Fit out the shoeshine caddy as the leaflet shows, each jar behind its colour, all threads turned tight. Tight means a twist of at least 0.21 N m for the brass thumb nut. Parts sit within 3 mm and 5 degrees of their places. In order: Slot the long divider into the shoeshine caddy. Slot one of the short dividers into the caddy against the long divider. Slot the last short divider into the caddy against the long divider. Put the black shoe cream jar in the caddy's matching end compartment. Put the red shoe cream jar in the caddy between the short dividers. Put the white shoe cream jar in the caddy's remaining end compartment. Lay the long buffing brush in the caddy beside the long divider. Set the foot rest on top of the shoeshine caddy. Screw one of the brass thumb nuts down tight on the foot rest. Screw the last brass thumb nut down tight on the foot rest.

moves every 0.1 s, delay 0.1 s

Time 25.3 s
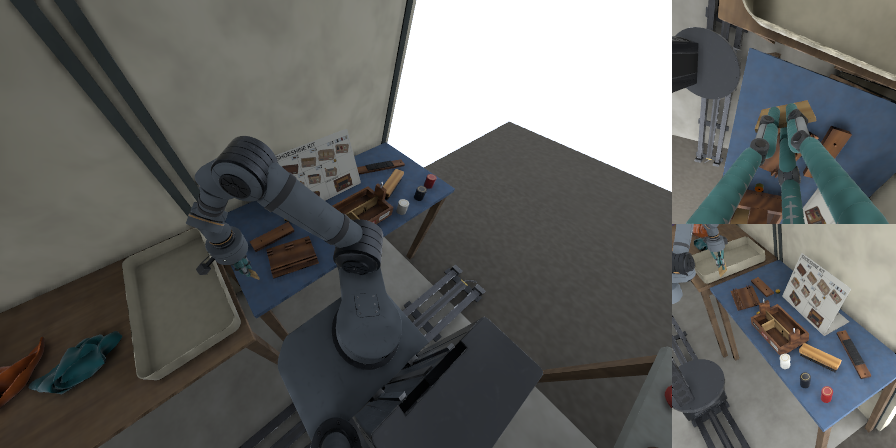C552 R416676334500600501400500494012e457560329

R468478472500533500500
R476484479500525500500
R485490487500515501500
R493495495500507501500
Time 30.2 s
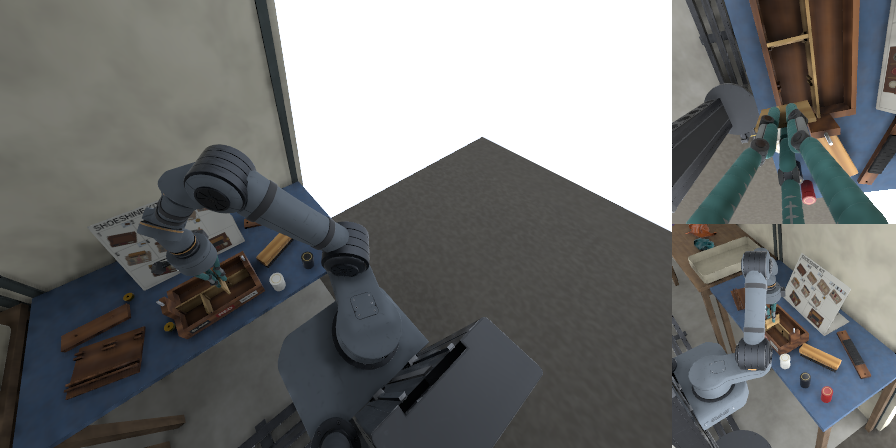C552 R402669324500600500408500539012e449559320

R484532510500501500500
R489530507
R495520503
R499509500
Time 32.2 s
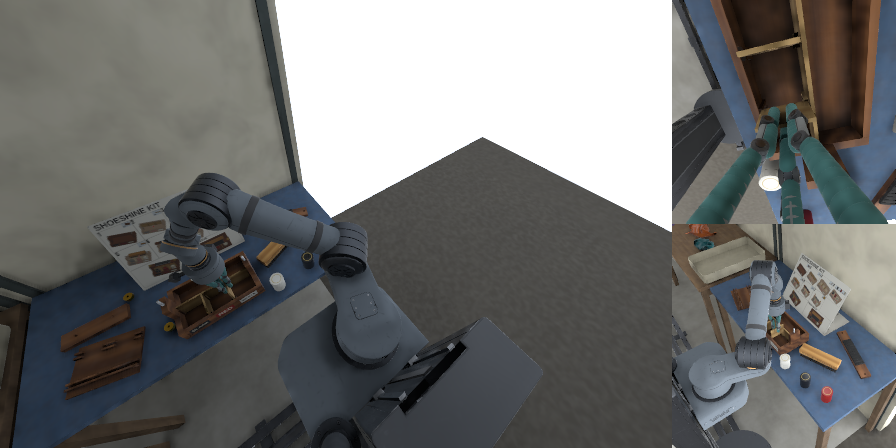C552 R397693328500600500408500540012e437576323

hold
R500505500
R500510500
R500515500
R500517500
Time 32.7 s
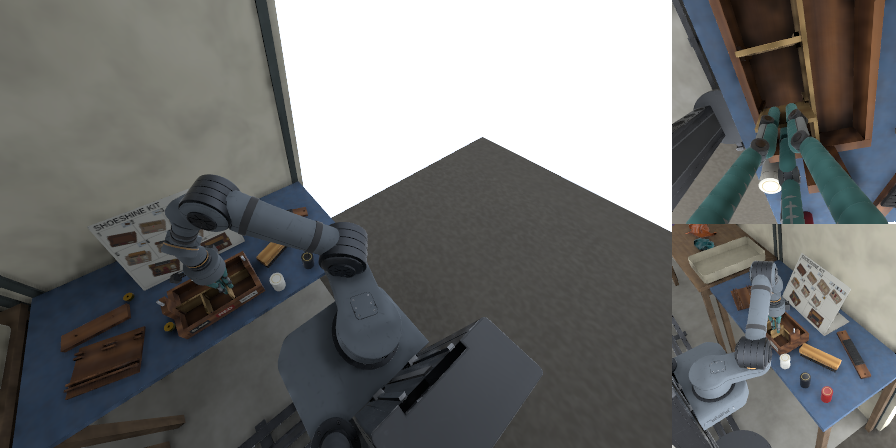C552 R397695327500600500408500540012e436577324

R500514500
R500509500500500500518
R500504500
hold
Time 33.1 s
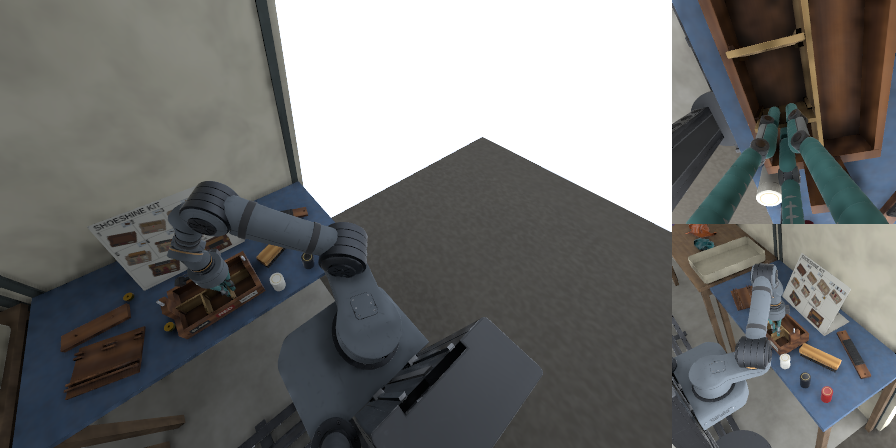C552 R397701327500600500408500540012e434581324

hold
hold
hold
hold
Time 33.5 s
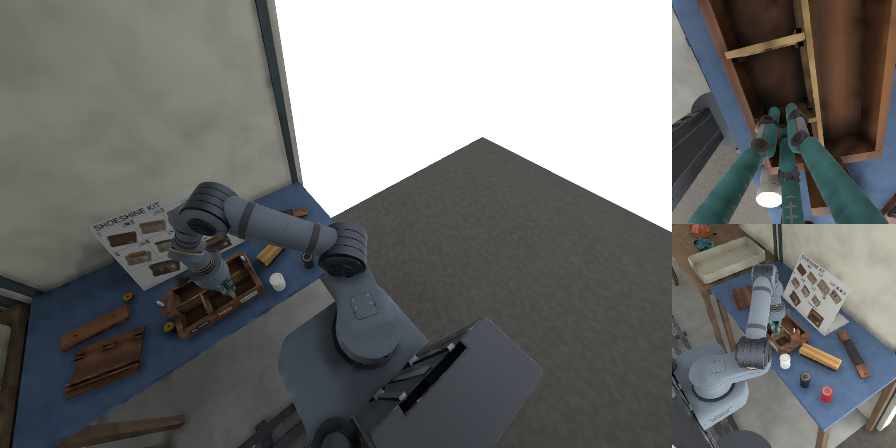C552 R397701327500600500408500540013e434582324

hold
hold
hold
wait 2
R500493500
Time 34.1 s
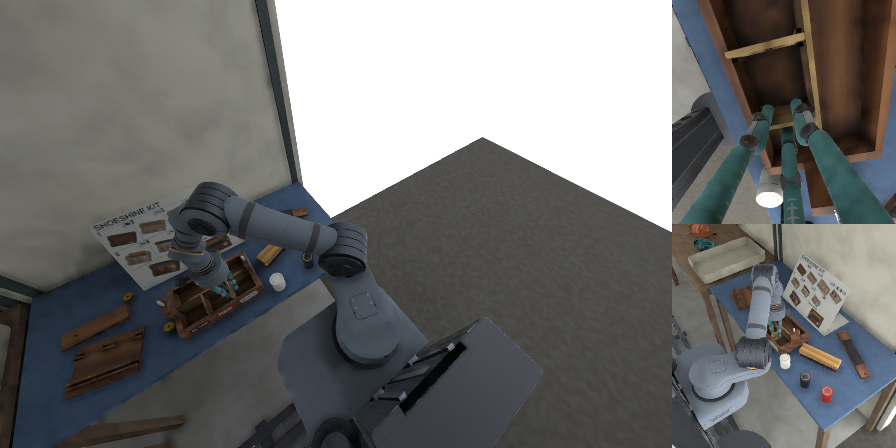C552 R397701327500600500408500540030e434582324

R501485500
R505474501
R513469502500500500540
R528475505500500500540
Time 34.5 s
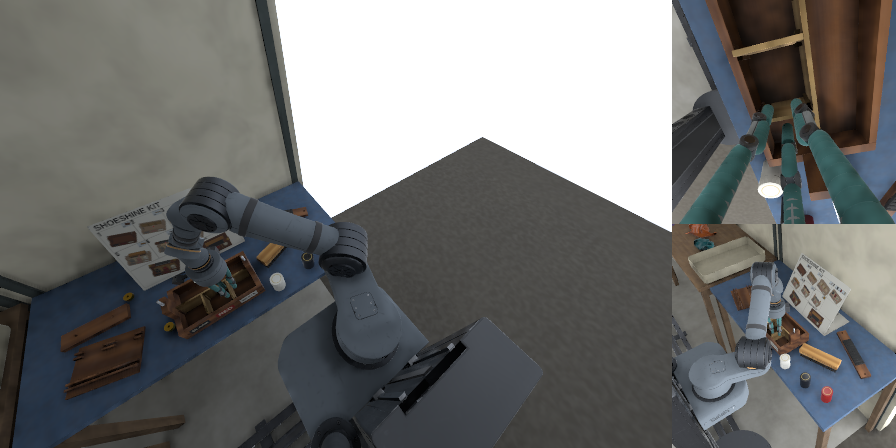C552 R398695328500600500408500540030e437577324

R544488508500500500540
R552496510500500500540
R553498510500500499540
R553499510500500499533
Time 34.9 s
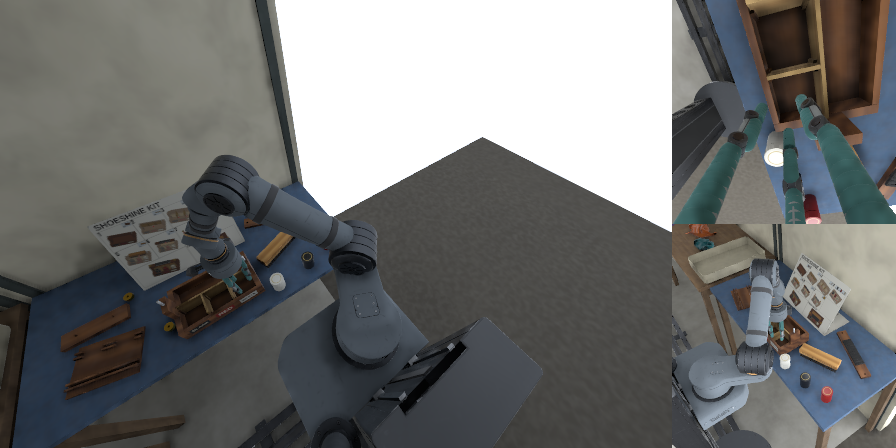C552 R414688331499600501408499540051e449567326

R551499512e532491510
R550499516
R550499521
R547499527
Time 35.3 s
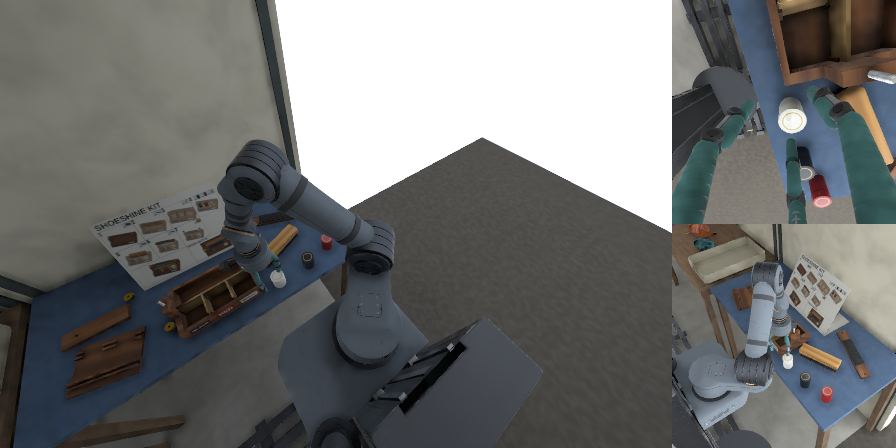C552 R436688336499600501408499540084e463562330

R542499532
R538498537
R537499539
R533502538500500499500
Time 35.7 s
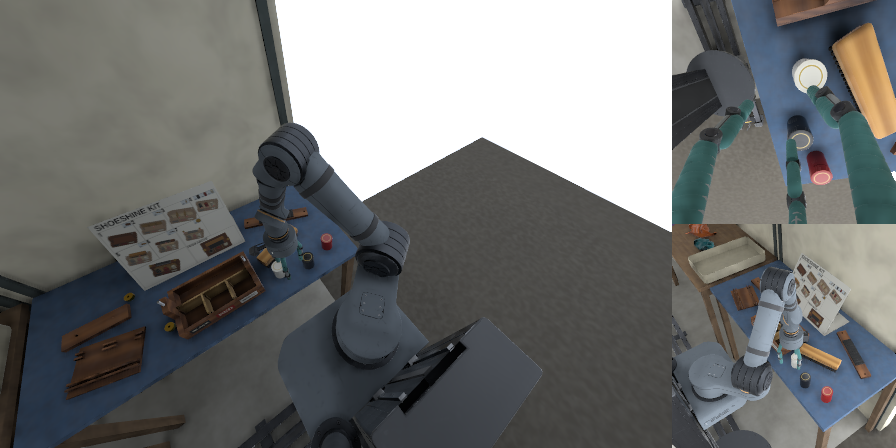C552 R454687349499600500408499540084e476559340

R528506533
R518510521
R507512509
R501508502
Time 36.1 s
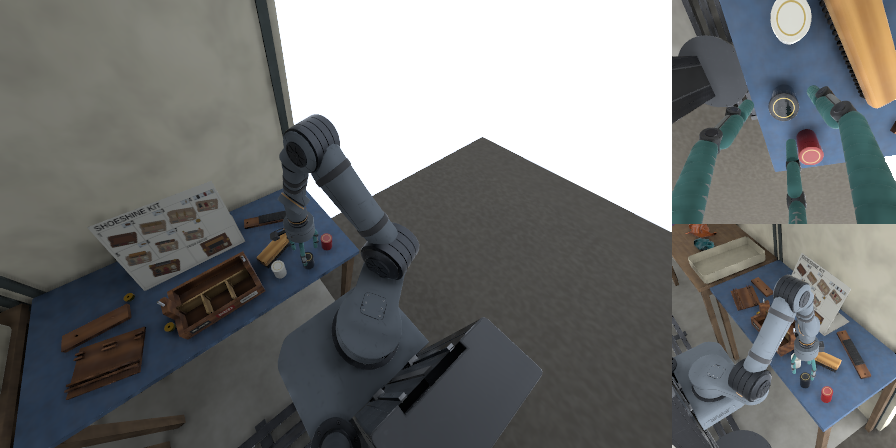C552 R466690362500600500408500540084e484561349

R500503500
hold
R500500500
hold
